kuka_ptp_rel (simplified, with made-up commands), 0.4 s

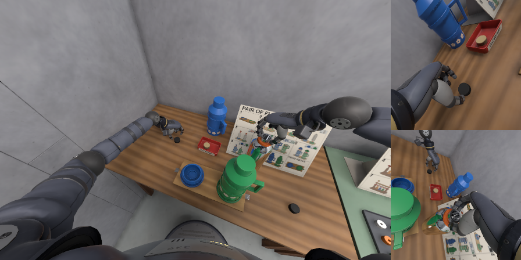R joints 115 76 -115 129 -99 51 -158, 449 -240 1092, 0 0 -100, 82 57 0, 35, tips 13 22 124, 24 70 125, 6 73 126, -10 42 56, -22 42 51. L joints 47 29 -55 65 72 -51 -33, 630 160 839, 0 0 -100, -62 78 0, 33, tips 15 -14 124, 15 -80 126, 6 -44 74, -10 -40 66, -21 -39 59. Torso joints 773. Base. Camera 128 6 1482, 65 5 -76, 7 -100 0

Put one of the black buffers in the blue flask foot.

R: PTP_REL {A1 0.02, A2 0.00, A3 0.01, A4 0.06, A5 -0.05, A6 0.03, A7 0.07}
R: GRIP(20.2)
L: PTP_REL {A1 -1.41, A2 -2.43, A3 0.30, A4 -5.41, A5 1.13, A6 2.56, A7 -4.65}
L: GRIP(33.6)
